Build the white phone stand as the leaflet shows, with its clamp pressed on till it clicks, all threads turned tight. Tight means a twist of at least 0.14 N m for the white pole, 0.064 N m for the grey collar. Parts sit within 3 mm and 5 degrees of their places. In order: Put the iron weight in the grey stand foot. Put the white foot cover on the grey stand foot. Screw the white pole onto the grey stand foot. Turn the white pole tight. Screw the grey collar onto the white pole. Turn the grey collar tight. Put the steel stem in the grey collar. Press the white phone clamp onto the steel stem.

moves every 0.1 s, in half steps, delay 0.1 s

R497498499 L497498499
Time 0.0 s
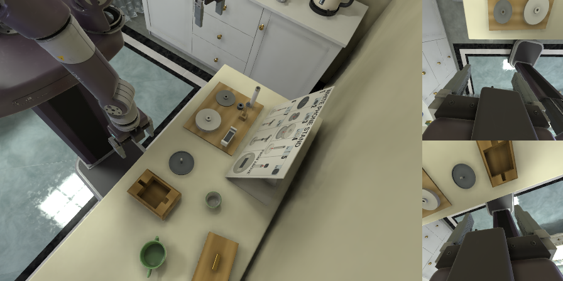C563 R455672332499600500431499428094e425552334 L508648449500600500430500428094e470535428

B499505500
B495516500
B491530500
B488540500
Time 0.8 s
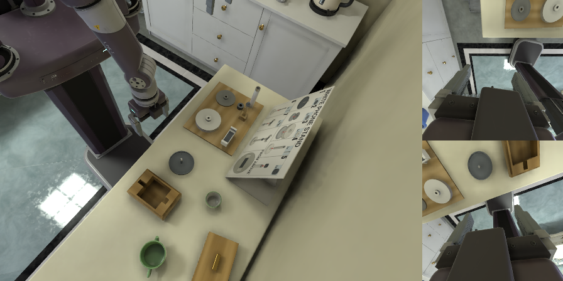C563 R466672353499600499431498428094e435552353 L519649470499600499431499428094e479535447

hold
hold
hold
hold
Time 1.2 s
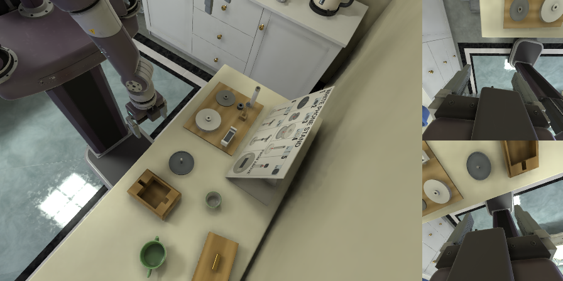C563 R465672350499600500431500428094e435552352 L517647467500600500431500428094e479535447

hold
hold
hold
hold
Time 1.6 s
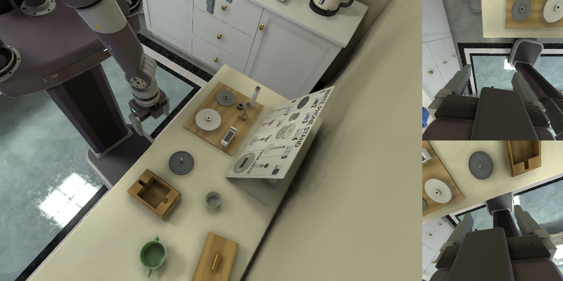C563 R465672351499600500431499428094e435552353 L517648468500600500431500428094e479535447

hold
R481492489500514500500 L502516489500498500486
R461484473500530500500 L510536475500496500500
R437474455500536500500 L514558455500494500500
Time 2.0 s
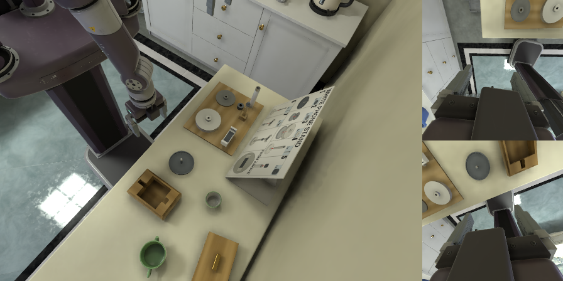C563 R461671348499600500424499435094e433550351 L518652465499600500432499427080e482537447

R420468440500536500500 L516570441
R408466433500536500500 L518580436499496498500
R407464432498536501500 L518584433501494497500
R407464434498536501500 L519586435501494497500
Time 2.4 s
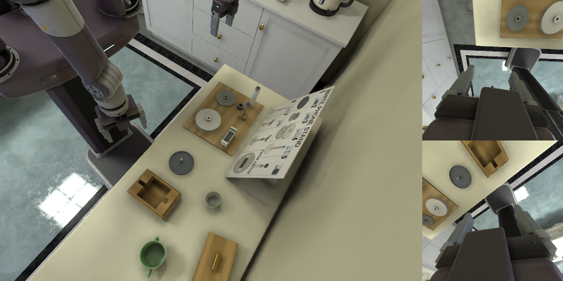C563 R442663334500600500408500460094e421541342 L523670451499600501435500424080e493547443

R407466434498536501500 L521584434499494498500
R407468434498536501500 L519584435499494498500
R407468434498536501500 L519584435499496498500
R411472437499536503500 L519584435499496498500
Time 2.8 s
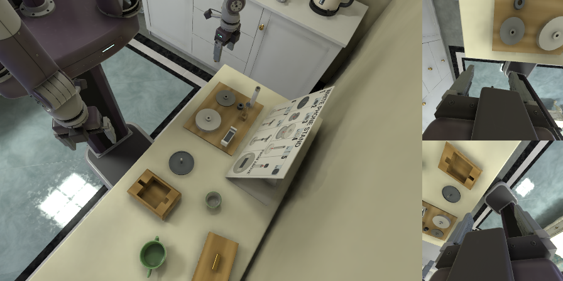C563 R426657322501600500402501482094e407533334 L527686439499600500437499422080e505562435

R419478443499534503500 L519584435499494496500
R438488457499522503500 L519586435499494496500
R458496473 L520586436499494498500
R478500485 L519578442499496498500
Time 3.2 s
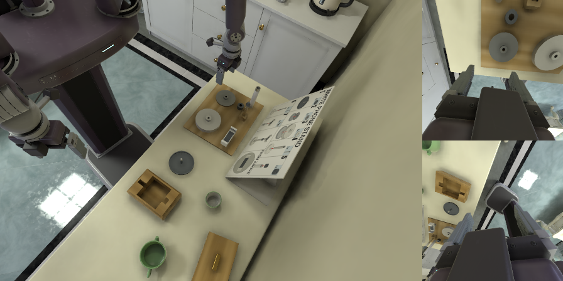C563 R413654313501600501400501498094e397531330 L531705426499600500441500419080e512580425

R491500494498500501500 L518568450499496498500
L510552465
R496498501 L505536478
L502516489
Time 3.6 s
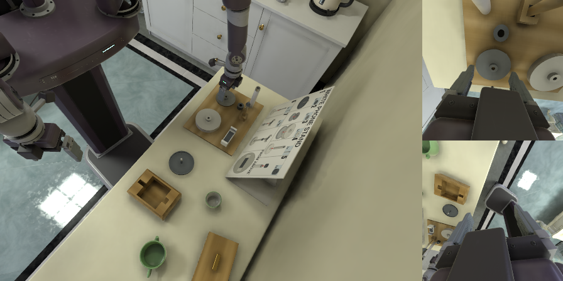C563 R413654312500600500400500498094e397531330 L534717418499600500442500418080e514592419

L499504496
hold
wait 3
R496498501 L498496501
L497496502
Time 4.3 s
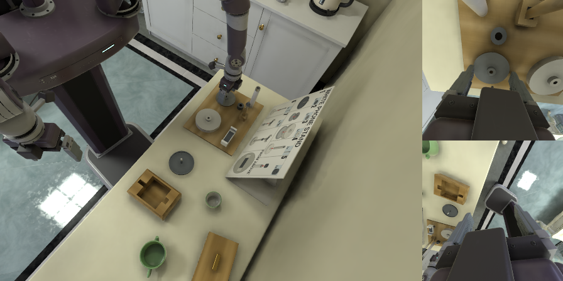C563 R412654312500600500400500498094e397531330 L534717418499600500442500418080e514592419

hold
hold
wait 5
L498500501
L498504504
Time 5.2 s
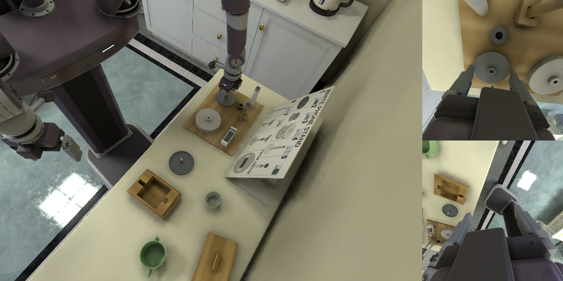C563 R412654312500600500400500498094e397531330 L534717418499600500442500418080e514592419

L498504504
L498504501
L498506501
L498508501
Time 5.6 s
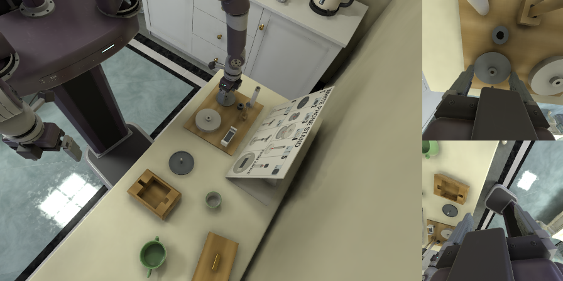C563 R412654312500600500400500498094e397531330 L534719418499600500442500418080e514594419

L498508501
L497508499
L497508499
L497506499
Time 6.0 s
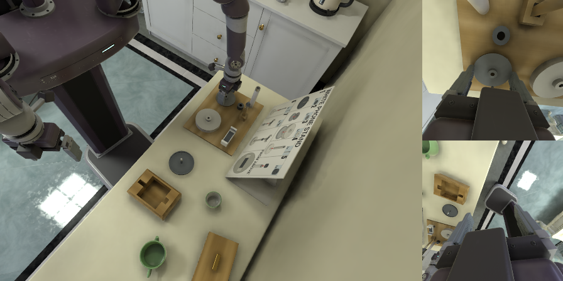C563 R412654312500600500400500498094e397531330 L534721418499600500442500418080e514596420

hold
hold
hold
L498498501499500498460
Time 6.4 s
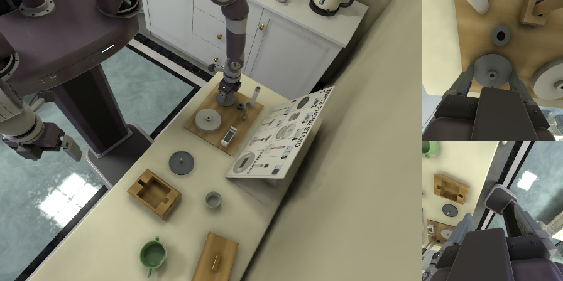C563 R412654312500600500400500498094e397531330 L533722418499600500442500418080e514597419

L498498501499500498460
L498498501500500500460
L497498499500500500460
L497498499500500500465
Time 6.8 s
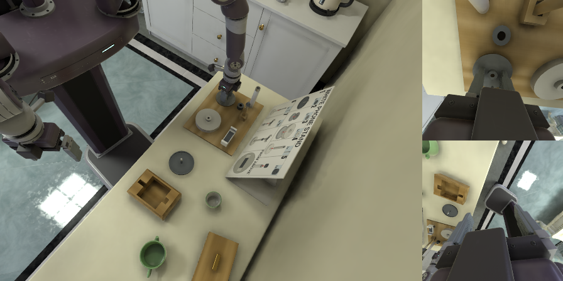C563 R412654312500600500400500498094e397531330 L534722418500600500442500418022e514597420

hold
hold
hold
L497476499
L494452494
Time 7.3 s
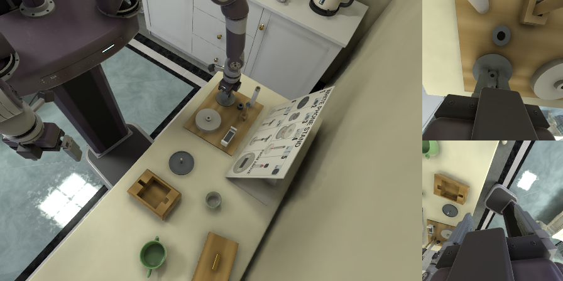C563 R412654312500600500400500498094e397531330 L533720418500600500442500418022e514595420

L490426481
L479412464
L467416443
L458432425
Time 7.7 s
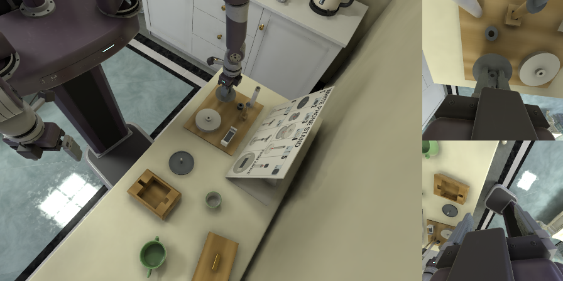C563 R412654312500600500400500498094e397531330 L530705411501600500442500418022e511579414

L450450413
L448462407
L449474404500500500500
L448482403
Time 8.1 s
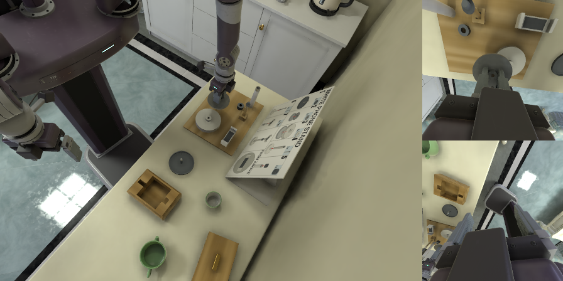C563 R412654312500600500400500498094e397531330 L520697393500600500442501418022e503571399

L445492402
L444496400
L447502401
L447506401
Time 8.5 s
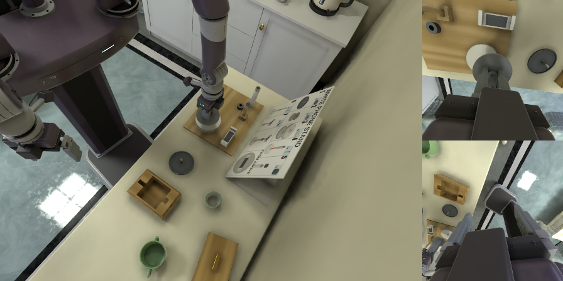C563 R412654312500600500400500498094e397531330 L510696372501600501442501418022e494571383

L445512402
L448516403
L449522404
L448526407
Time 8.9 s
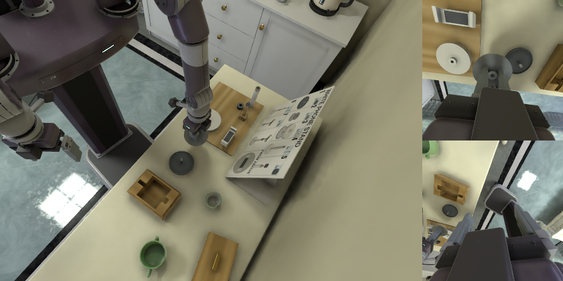C563 R412654312500600500400500498094e397531330 L499700353500600501442501418022e484576370

L454530415
L461532430
L473532451
L484528472
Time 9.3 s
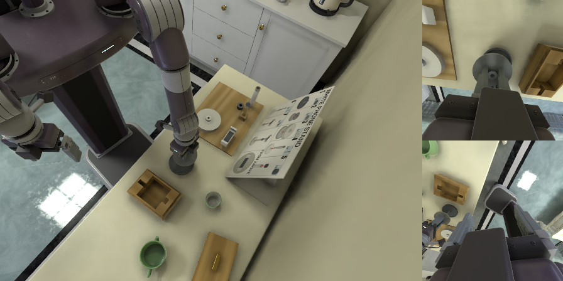C563 R412654312500600500400500498094e397531330 L491708337500600501442501418022e477585361

L492516488
hold
hold
hold
hold
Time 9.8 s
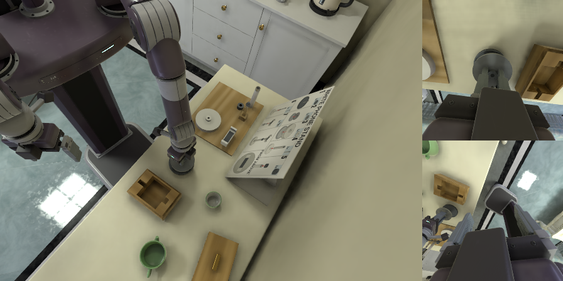C563 R412654312500600500400500498094e397531330 L491710336500600500442500418022e476588360

hold
L501498502
hold
hold
L499496503
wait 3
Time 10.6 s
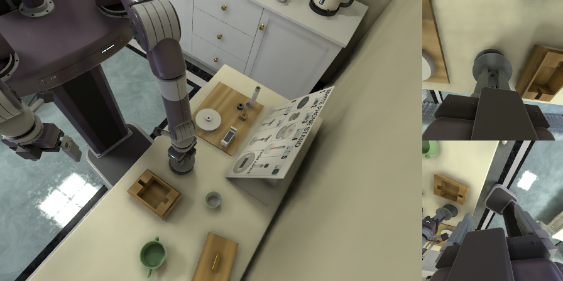C563 R412654312500600500400500498094e397531330 L491710336500600500442500418022e476588360

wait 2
L498498504
L497500507
L496500508
L494500509
L492502510
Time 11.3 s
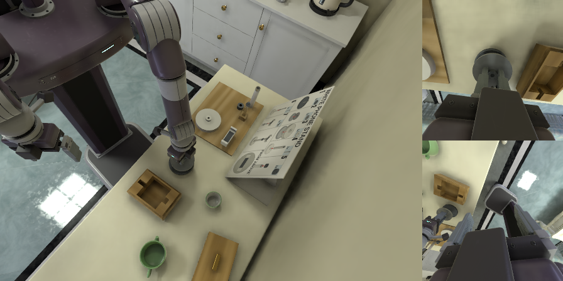C563 R412654312500600500400500498094e397531330 L490711338500600500442500418022e476588360

L493502512
L496504508
L498506504
L499508503
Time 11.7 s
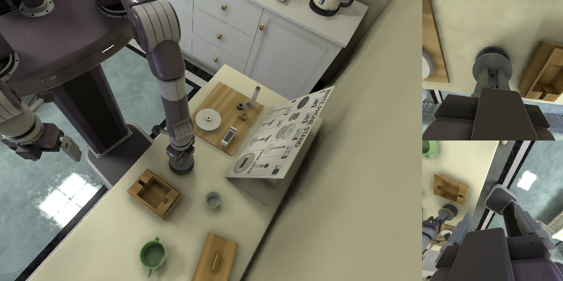C563 R412654312500600500400500498094e397531330 L489713339500600500442500418022e476589360

L499508503
L499506503
L498508501
L498508501
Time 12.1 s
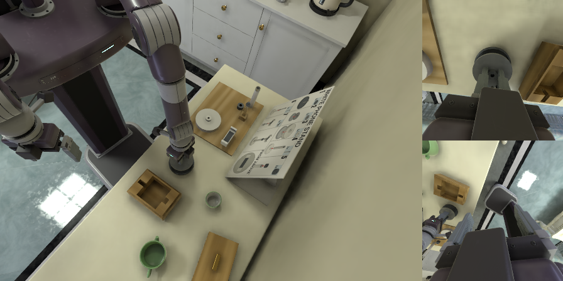C563 R412654312500600500400500498094e397531330 L489715339500600500442500418022e476591360

L498508501
L501508502
L501508502
L499508503
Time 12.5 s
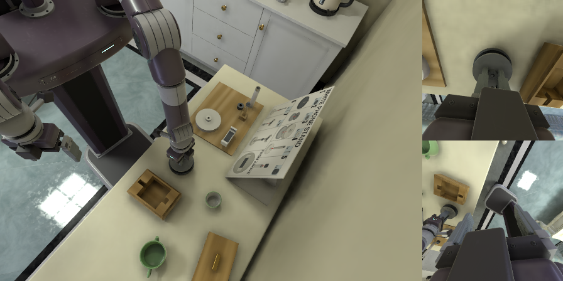C563 R412654312500600500400500498094e397531330 L490717339500600500442500418022e476594360

L498508501
L498508501
L499508503
L499508503
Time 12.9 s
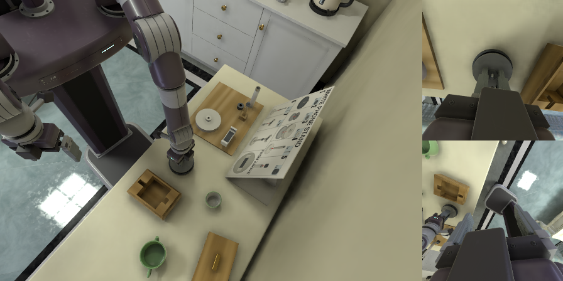C563 R412654312500600500400500498094e397531330 L489720339500600500442500418022e476596360

L500508500
L500506500
L499508503
L499506503
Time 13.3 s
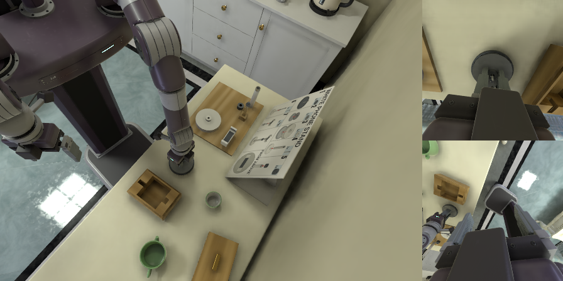C563 R412654312500600500400500498094e397531330 L489722339500600500442500418022e476599360

hold
hold
L498498501500500500514
hold
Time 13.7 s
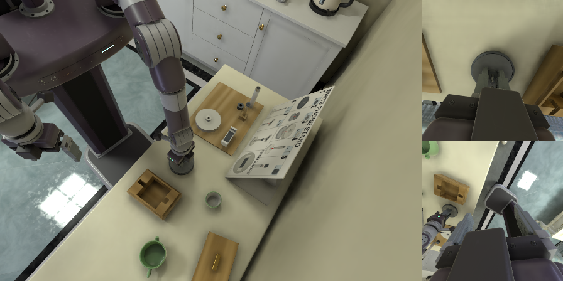C563 R412654312500600500400500498094e397531330 L490723339500600500442500418036e476599360

hold
hold
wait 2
L499478503500500500540
L501458504500500500540
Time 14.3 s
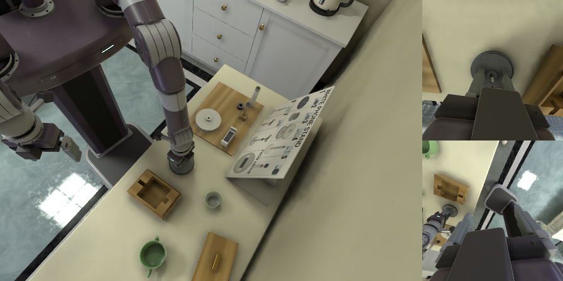C563 R412654312500600500400500498094e397531330 L490720339500600500442500418068e476598360

L507442517500500500527
L513438534500502500500
L528442558
L539456577
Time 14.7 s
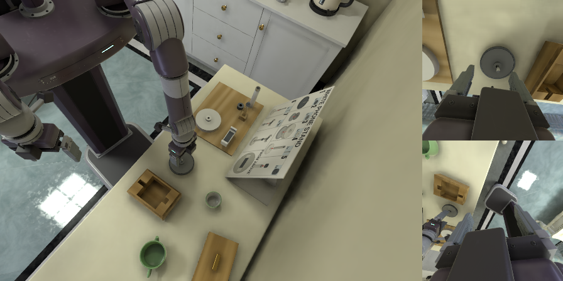C563 R412654312500600500400500498094e397531330 L493709345501600500442500419080e480585364

R499498503 L545470590
L545480595501502502500
L547490596
L547498596502502499500
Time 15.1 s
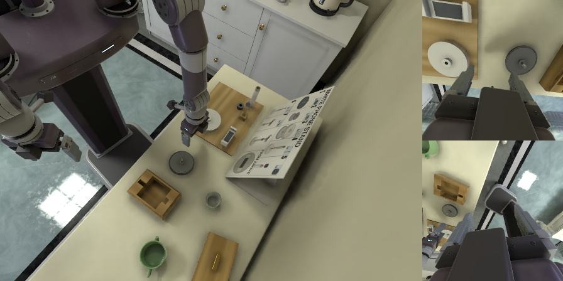C563 R412654312500600500400500498094e397531330 L502705364500600499441499420080e490579375

L547508596
L543518591502502499500
L537530578
L532538563
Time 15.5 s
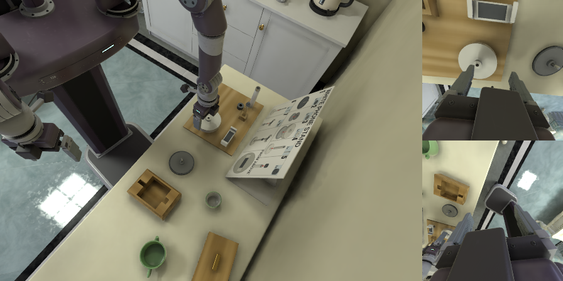C563 R412654312500600500400500498094e397531330 L511708382500600500440500420080e500582388

L519536540500502500500
L509530521
L503516505
L499506503
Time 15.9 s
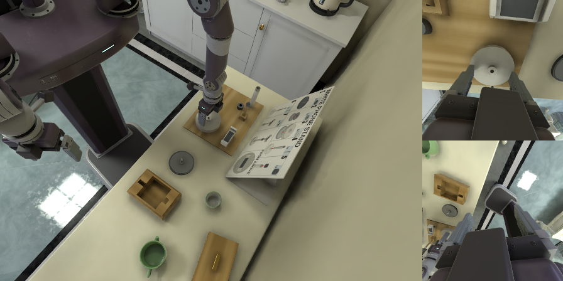C563 R412654312500600500400500498094e397531330 L514715387500600500439500421080e504588392

hold
hold
hold
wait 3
L497498499
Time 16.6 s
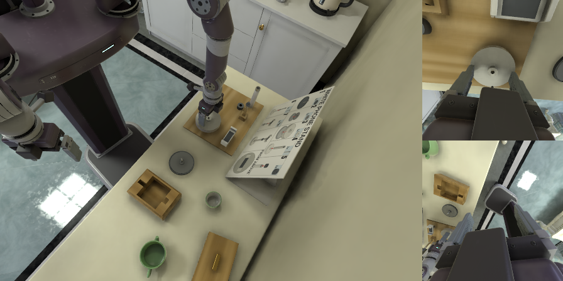C563 R412654312500600500400500498094e397531330 L514715387500600500439500421080e504588392

hold
L497498499
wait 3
L498500501
L501504502
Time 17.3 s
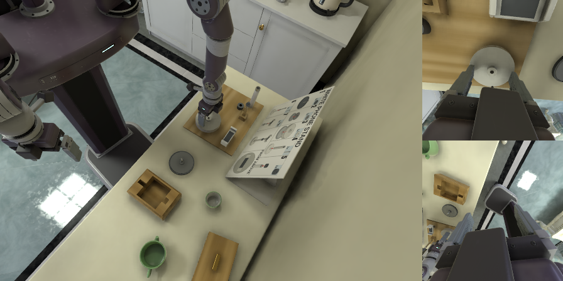C563 R412654312500600500400500498094e397531330 L514715387500600500439500421080e504588392

L501508502
L498508501
L498508501
L498508501
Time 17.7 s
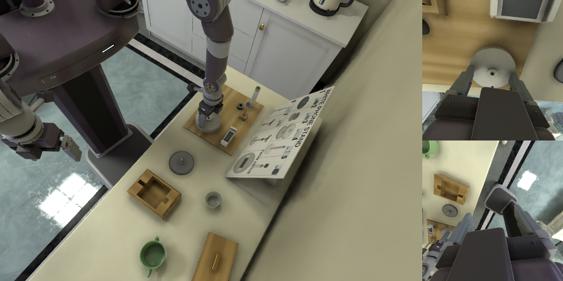C563 R412654312500600500400500498094e397531330 L514717387500600500439500421080e504590392

L498506501
hold
hold
hold
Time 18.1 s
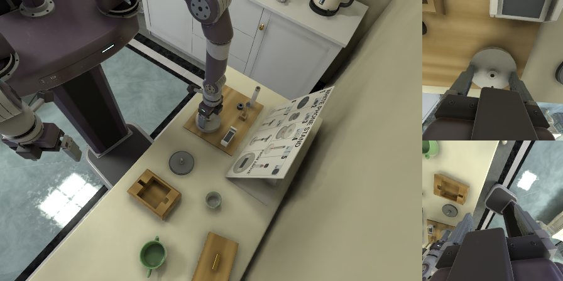C563 R412654312500600500400500498094e397531330 L514718387500600500439500421080e504591392

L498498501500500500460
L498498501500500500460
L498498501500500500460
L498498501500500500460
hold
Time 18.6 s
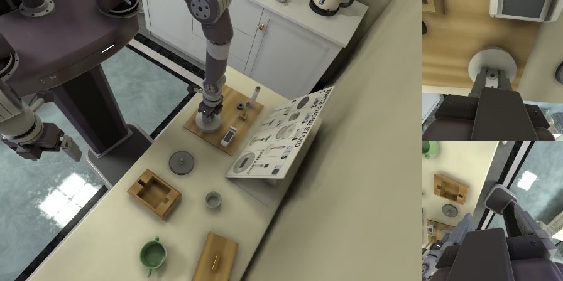C563 R412654312500600500400500498094e397531330 L514718387500600500439500421023e504591392

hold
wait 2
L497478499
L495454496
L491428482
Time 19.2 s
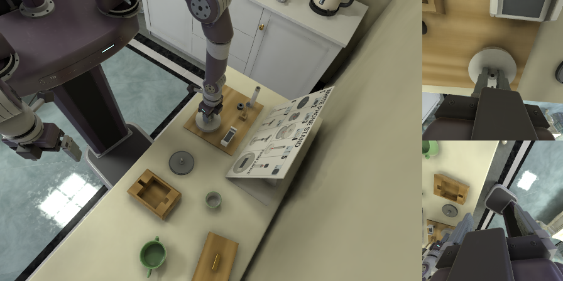C563 R412654312500600500400500498094e397531330 L514715387500600500439500421023e503587391

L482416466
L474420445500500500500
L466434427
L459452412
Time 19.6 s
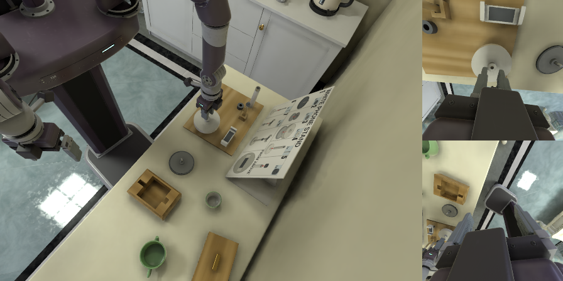C563 R412654312500600500400500498094e397531330 L509698376501600500439500421000e495572385

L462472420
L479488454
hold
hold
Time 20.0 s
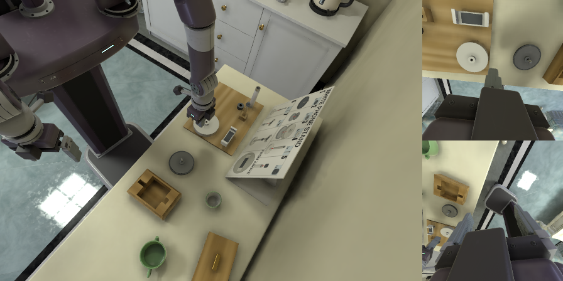C563 R412654312500600500400500498094e397531330 L505694365501600500439501421000e489570379

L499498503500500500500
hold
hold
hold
